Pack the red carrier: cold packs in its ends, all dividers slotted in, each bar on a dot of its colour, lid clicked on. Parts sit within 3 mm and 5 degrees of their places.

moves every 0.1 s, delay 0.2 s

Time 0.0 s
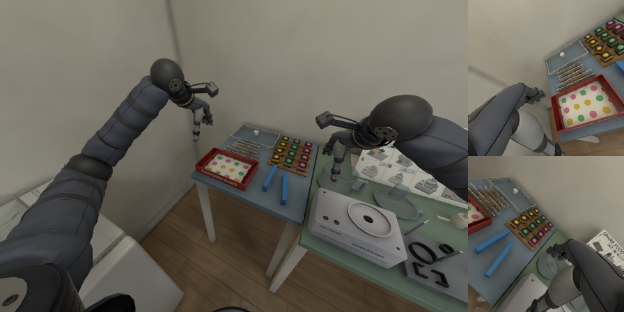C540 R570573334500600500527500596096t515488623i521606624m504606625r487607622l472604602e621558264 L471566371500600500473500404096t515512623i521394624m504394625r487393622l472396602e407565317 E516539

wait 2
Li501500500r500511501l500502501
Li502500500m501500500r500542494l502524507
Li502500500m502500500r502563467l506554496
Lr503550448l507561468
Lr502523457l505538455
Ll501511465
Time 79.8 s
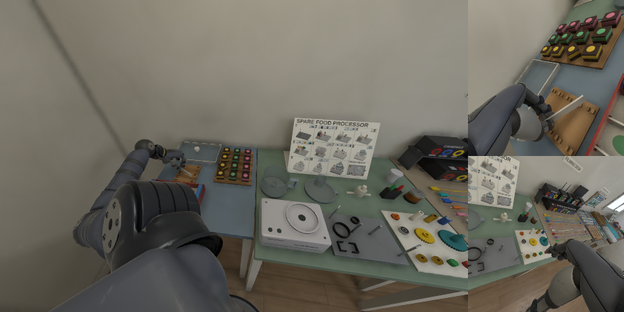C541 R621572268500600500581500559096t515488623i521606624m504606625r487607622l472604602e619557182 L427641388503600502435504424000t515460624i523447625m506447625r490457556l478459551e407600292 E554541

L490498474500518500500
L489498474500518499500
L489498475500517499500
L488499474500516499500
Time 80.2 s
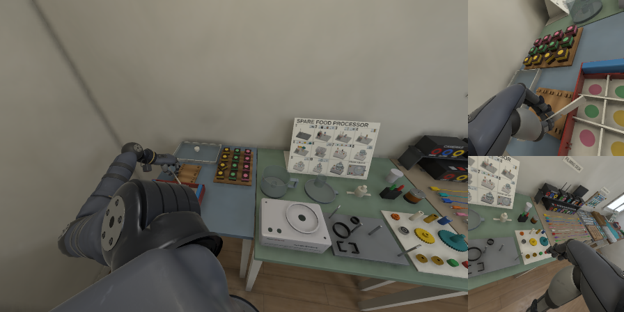C541 R621572268500600500581500559096t515488623i521606624m504606625r487607622l472604602e619557182 L423641378504600502419504442000t515460624i523447625m506447625r490457556l478459551e405599288 E554541

L488499473500515499500
L487499470500516499500
L487499468501517499500
L488500472501517499500
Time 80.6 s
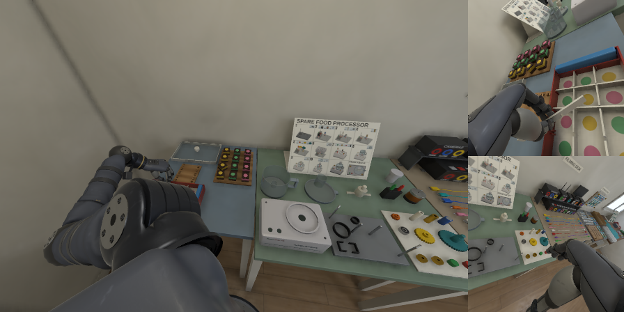C541 R621572268500600500581500559096t515488623i521606624m504606625r487607622l472604602e619557181 L417640364506600501406506467000t515460624i523447625m506447625r490457556l478459551e402596282 E554541

L491502479500516499500
L494504487500513500500
L497505492500510500500t501485494
L499503496499506500500
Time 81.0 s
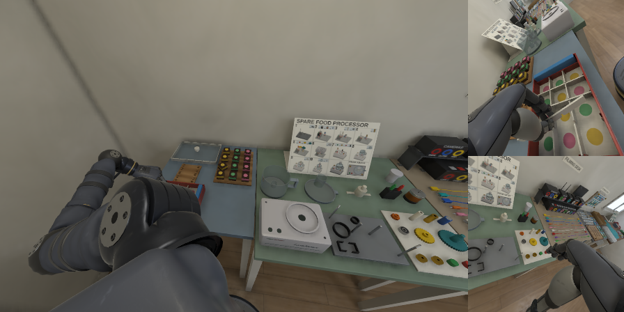C541 R621572268500600500581500559096t515488623i521606624m504606625r487607622l472604602e619557182 L413641354508600501401508490000t515460624i523447625m506447625r490457556l478459551e400594279 E554541

hold
hold
L500503500500500500500
L500507500500501500500
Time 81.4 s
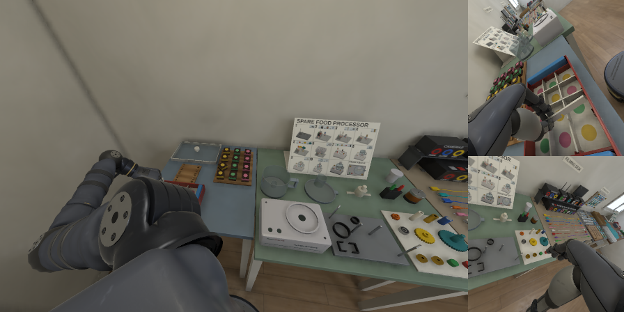C541 R621572268500600500581500559096t515488623i521606624m504606625r487607622l472604602e619557181 L412641353508600500400508495000t515460624i523447625m506447625r490457556l478459551e400593280 E554541

L500508501
L500507501500501500500
L500504500501506500500
L500502500501511500500
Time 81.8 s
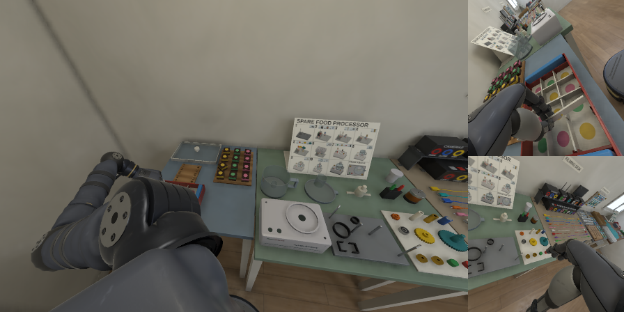C541 R621572268500600500581500559096t515488623i521606624m504606625r487607622l472604602e619557181 L412645353508600500400508496000t515460624i523447625m506447625r490457556l478459551e401594281 E554541

L501500500500511500500
L501500500499509500500
L500500500500505500500
hold
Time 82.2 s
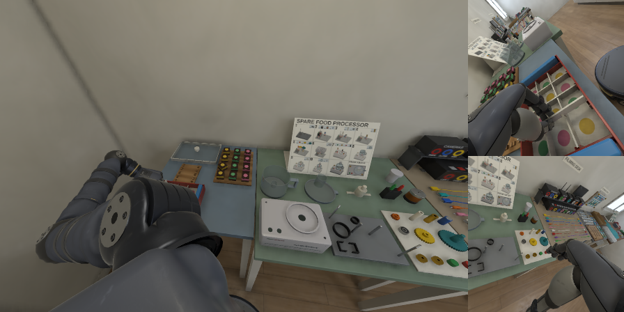C541 R621572268500600500581500559096t515488623i521606624m504606625r487607622l472604602e619557181 L413645353508600499401508512000t515460624i523447625m506447625r490457556l478459551e400593285 E554541

L500499500500500500500
hold
L500500500
hold
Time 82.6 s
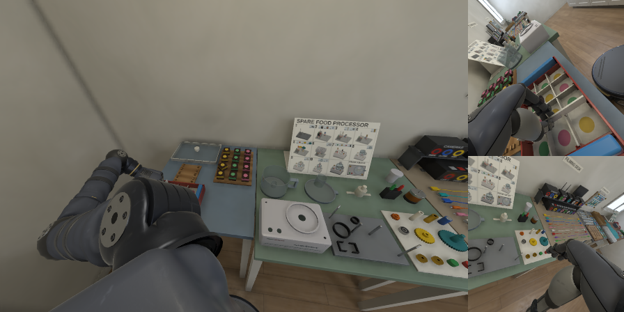C541 R621572268500600500581500559096t515488623i521606624m504606625r487607622l472604602e619557181 L413645353508600499401508513000t515460624i523447625m506447625r490457556l478459551e400593285 E554541

L500501499
L500503499
L500504500500501499500
L500504500
L500505500
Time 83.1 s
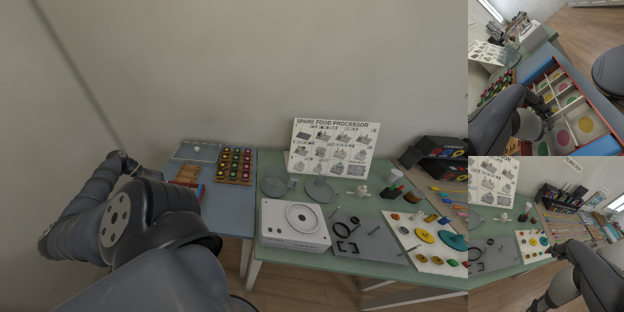C541 R621572268500600500581500559096t515488623i521606624m504606625r487607622l472604602e619557182 L413646353508600499401508514000t515460624i523447625m506447625r490457556l478459551e401593285 E554541

L500507500
L500505500
L500502500
hold
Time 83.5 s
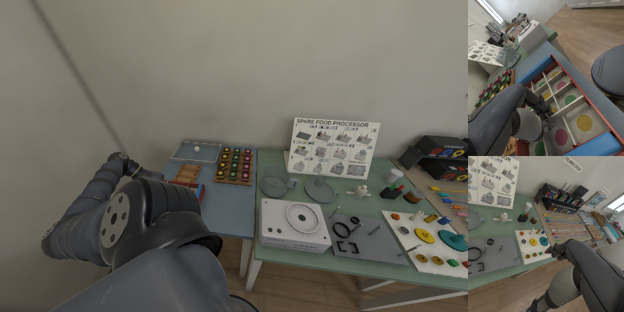C541 R621572268500600500581500559096t515488623i521606624m504606625r487607622l472604602e619557181 L413649353509600499401509514000t515460624i523447625m506447625r490457556l478459551e401594286 E554541

hold
L500504500
L500507500
L500506500
L500504500t501489496i499506497m499506497
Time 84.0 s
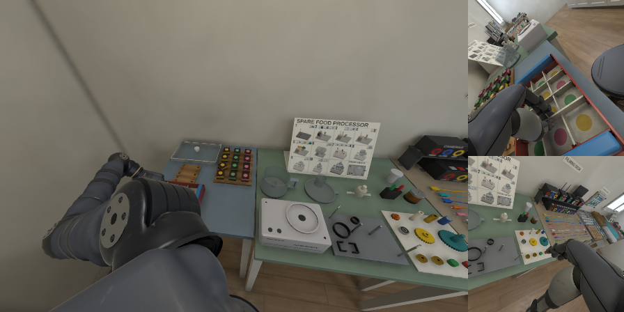C541 R621572268500600500581500559096t515488623i521606624m504606625r487607622l472604602e619557182 L413650353509600499401509514000t515460624i523447625m506447625r490457556l478459551e401594286 E554541

L500502499t500496499i500502499m500502499
Lt500501500i500499500m500499500
Lt500502500i500498500m500498500
L500500500t500503500i500497500m500497500
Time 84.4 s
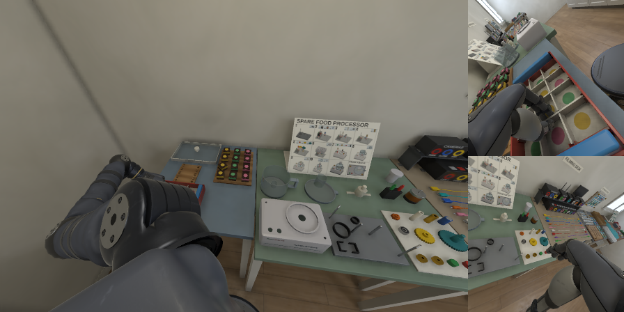C541 R621572268500600500581500559096t515488623i521606624m504606625r487607622l472604602e619557181 L413652353509600499401509514000t515461624i523447625m506447625r490457556l478459551e402595286 E554541

Lt500504500i499496500m500496500
Lt500505500i500494500m500494500r500502504l500500503
Lt500503500l500501503
Lr500502507l501502506
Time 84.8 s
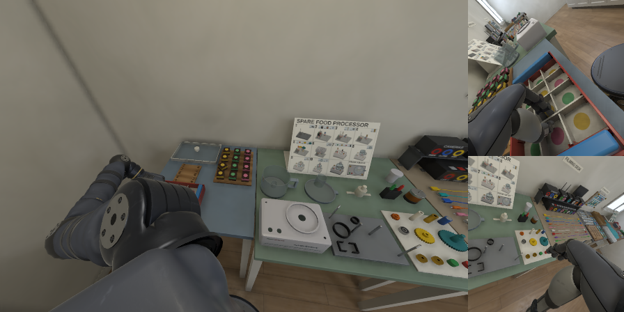C541 R621572268500600500581500559096t515488623i521606624m504606625r487607622l472604602e619557181 L413652353509600499401509514006t515464624i523444625m506444625r490457556l478459551e402595286 E554541

Lr500500504l500501503
Lr500500504
Lt500501500l500500502
Lr500500502
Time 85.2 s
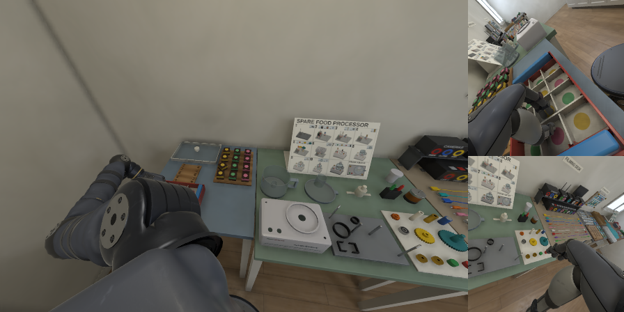C541 R621572268500600500581500559096t515488623i521606624m504606625r487607622l472604602e619557181 L413652353509600499401509514013t515467624i523439625m506439625r490459562l478460556e402595286 E554541

Lr500500502
Ll501500501
L500499500r500501501l501500501
L500494500
L500488500
L500480500e494490497
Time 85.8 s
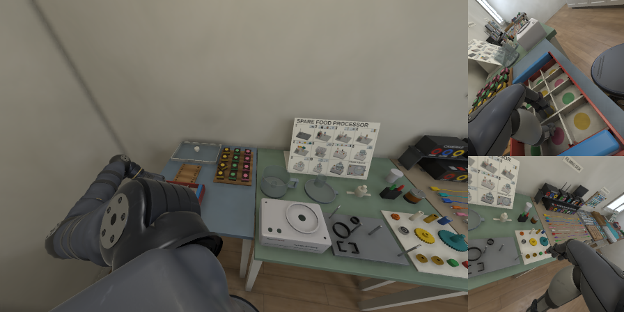C541 R621572268500600500581500559096t515488623i521606624m504606625r487607622l472604602e619557181 L413651353509600499401509514014t515468624i523439625m506439625r490459566l479460559e402595286 E554541

L500474500l500501501
L500478499
L500485499
L500492500
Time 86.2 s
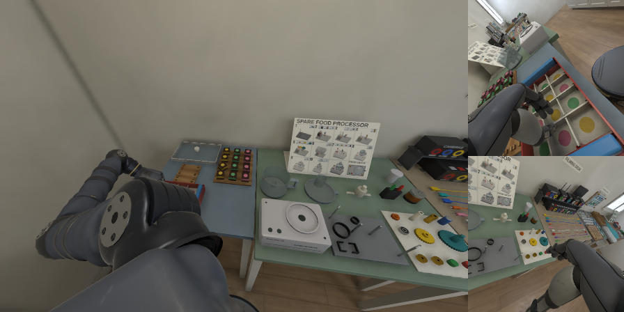C541 R621572268500600500581500559096t515488623i521606624m504606625r487607622l472604602e619557181 L413642353508600499401508514014t515468624i523439625m506439625r490460566l479461559e399591285 E554541

hold
hold
hold
Lt500501501i500498501
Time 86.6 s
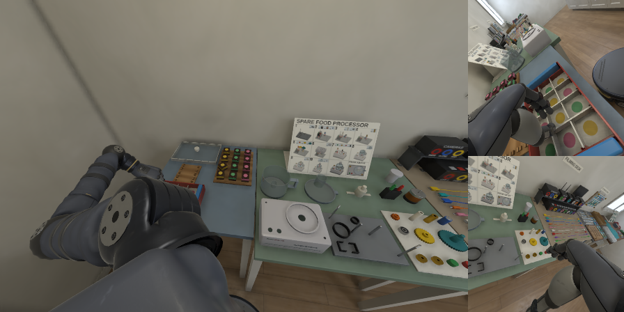C541 R621572268500600500581500559096t515488623i521606624m504606625r487607622l472604602e619557181 L413639353509600499401509514014t515468624i523439625m506439625r490460566l478461560e399590285 E554541

Lt500510503i500487503m499507494
Lt500526502i498471502m499518476
Lt500537499i495464498m500515461
Lt500533497i495470496m501508463
Lt501521496i494483496m501500475
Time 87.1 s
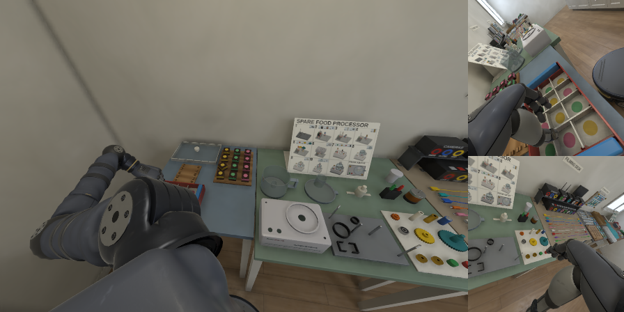C541 R621572268500600500581500559096t515488623i521606624m504606625r487607622l472604602e619557181 L413639353509600499401509514034t515485627i522418628m505453609r490460566l478461560e399590285 E554541

Lm500500488
Lt500503499
Lm500500498
L503500502500499500500t500487502i500508502
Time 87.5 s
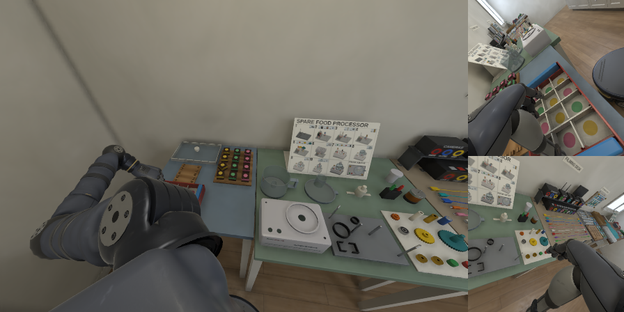C541 R621572268500600500581500559096t515488623i521606624m504606625r487607622l472604602e619557181 L413639353509600499401509514072t515512623i516394624m506456575r490460566l478461560e399590285 E554541

L507500505500497500500t500483502i500511502
L514500510500495501500t500485501i500512501
L522500516500493501500t500490500i500511500
L529501521500491501500t500490500i500511500
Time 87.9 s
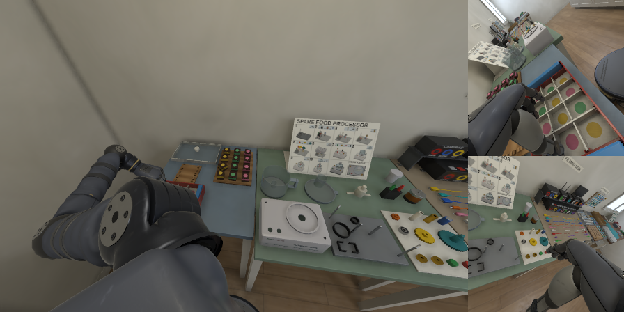C541 R621572268500600500581500559096t515488623i521606624m504606625r487607622l472604602e619557181 L416639355508600499401508510051t515497625i516406626m506456574r490460566l478461560e400591286 E554541

L536501526499489501500t500488500i500511500
L539500528500487501500i500511500
L540500529500487501500t500498500i500503500
L540501529500487501500i500502500
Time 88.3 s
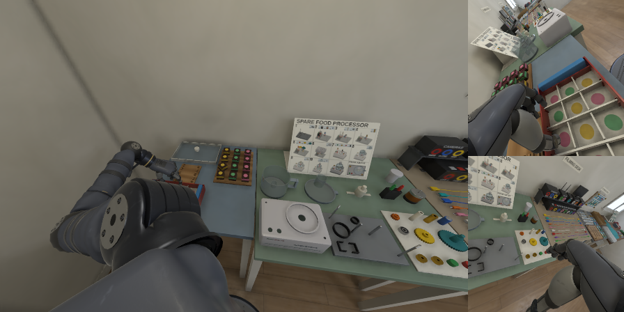C541 R621572268500600500581500559096t515488623i521606624m504606625r487607622l472604602e619557181 L431640367506600499400506493032t515485625i516420626m506456574r490460566l478461560e403595291 E554541

L540501529500487501500t500500499i500503499e509505518
L539501528500486501500t500492499i500511499m500500498r500500498l501499498
L539500529500486502500t500498500i500502500m500501500r501500500l501500500
L540500529501487502500r500500501
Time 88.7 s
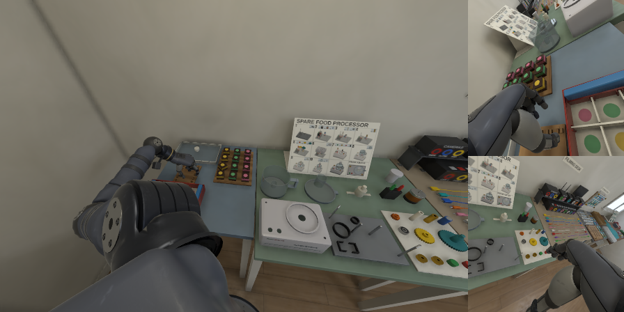C541 R621572268500600500581500559096t515488623i521606624m504606625r487607622l472604602e619557181 L446640378505600499403504476030t515484624i516423625m506456574r490460566l478461560e406597298 E554541

L540501529501487501500m500500501r500500501l500500501
L540501529500487501500t500501500i499498500
L540501528500489501500
L536502526500490501500
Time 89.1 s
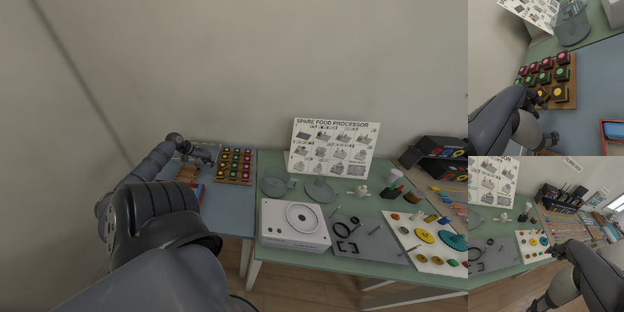C541 R621572268500600500581500559096t515488623i521606624m504606625r487607622l472604602e619557182 L466640393502600500411501454028t515483625i515424625m506457574r490460566l479461560e414598311 E554541

L531504523501490501500
L523505517501491500500
L515506510500491500500
L507505505500493501500
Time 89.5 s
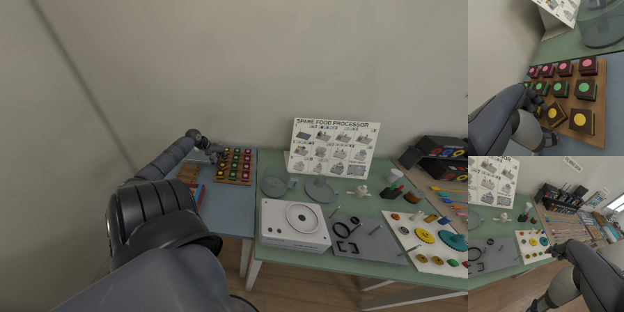C541 R621572268500600500581500559096t515488623i521606624m504606625r487607622l472604602e619557181 L480642403501600500419500442028t515483625i515423625m506457574r490460566l479461560e421598321 E554541

L502503502
hold
hold
hold
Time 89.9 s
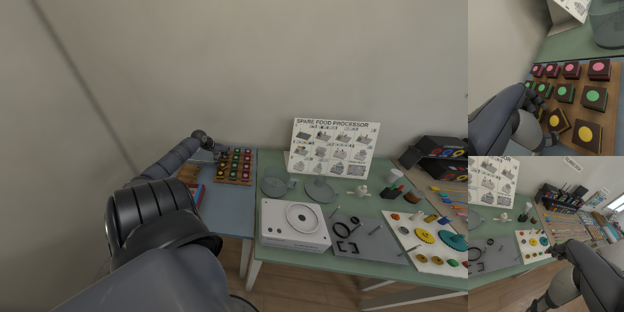C541 R621572268500600500581500559096t515488623i521606624m504606625r487607622l472604602e619557181 L482643405500600500423500437028t515483625i515423625m506457574r490460566l479461560e423599322 E554541

L501505499
L501511499
L501514500
L500514500
L500508500
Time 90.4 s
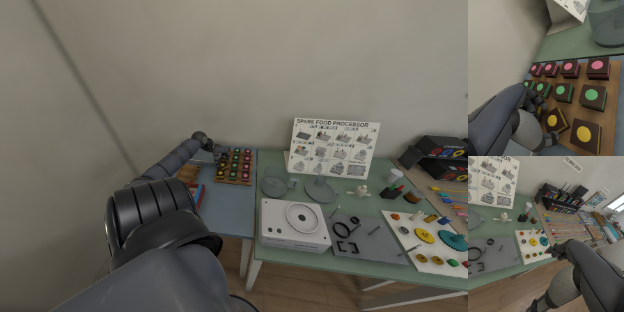C541 R621572268500600500581500559096t515488623i521606624m504606625r487607622l472604602e619557182 L482646404500600500422500437028t515483625i515423625m506457574r490460566l479461560e424599322 E554541

hold
hold
Lt500495500i500504500
Lt500494500i500505500
Li500505500
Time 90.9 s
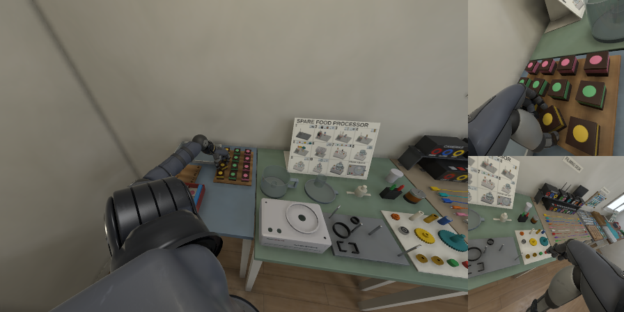C541 R621572268500600500581500559096t515488623i521606624m504606625r487607622l472604602e619557181 L482650404500600500423500437028t515483625i515423625m506457574r490460566l479461560e425601322 E554541

Lt500500499i500502500
Lt500496499i501505499m500500499r500500499l500500499
Lm500500497r500500497l500500498
Lm500500497l501500497
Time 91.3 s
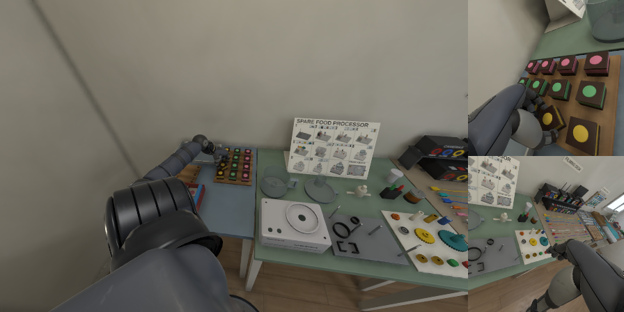C541 R621572268500600500581500559096t515488623i521606624m504606625r487607622l472604602e619557181 L482649404500600500423500437023t515479625i515426626m506457574r490460566l479461560e425601321 E554541

Lm500500497r500500497
Lm500500497l500499498
Lt501496500r500499498
Ll500499499
